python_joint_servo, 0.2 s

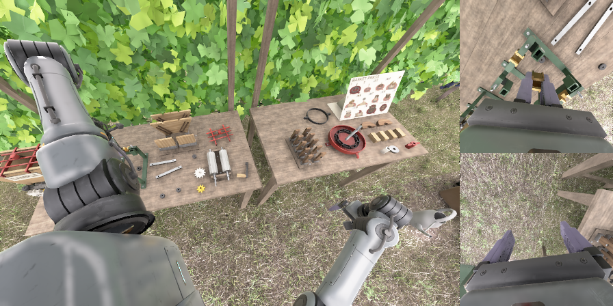R joints 39 -7 -9 63 2 -102 9, 628 -132 224, 0 0 -100, 0 100 0, 94. L joints 0 106 -112 85 23 21 -77, -77 733 180, 0 0 -100, 18 -98 0, 20. Torso joints 637. Base. Head 57 60. Camera 196 56 903, 27 42 -87, 84 -54 0
right.servo_j([0.677, -0.120, -0.159, 1.095, 0.037, -1.781, 0.163])
right.gripper.move(0.094)
left.servo_j([0.003, 1.847, -1.963, 1.477, 0.402, 0.367, -1.348])
left.gripper.move(0.020)
torso.move(0.637)
base.move(0.000, 0.000, 0.000)
head.move(0.999, 1.051)

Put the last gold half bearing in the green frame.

left.servo_j([-0.014, 1.738, -2.090, 1.249, 0.592, 0.437, -1.472])
left.gripper.move(0.000)
head.move(0.998, 1.051)
